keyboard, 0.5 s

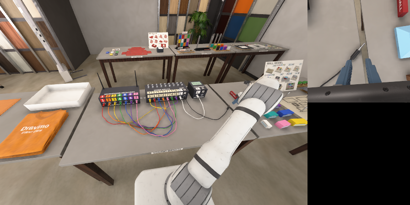R 654 551 598, -3 94 33, 100 0 8, 28. Base. Camera 1491, 0 68 74, 100 0 0

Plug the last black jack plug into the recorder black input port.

> a8 f21 w5 e19 x4
